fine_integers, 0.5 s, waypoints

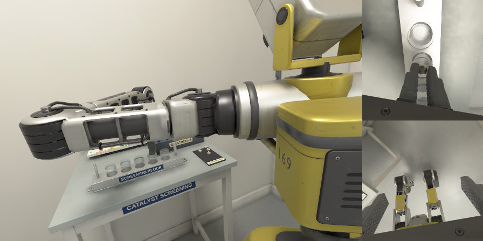R 383 -126 280, 0 0 -100, 0 -100 0, 110. L 211 428 83, 1 0 -100, -96 -29 0, 13. Base. Camera -318 195 346, 94 19 -27, 17 -98 -11
38316,-12586,27951,-31411,9,-3,11000,21123,42758,8321,-25251,18646,-73,1324,0,0,0

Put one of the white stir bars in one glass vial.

38345,-12586,27940,-31411,10,1,11000,21188,42748,8313,-25247,18656,-78,2824,1,0,-2
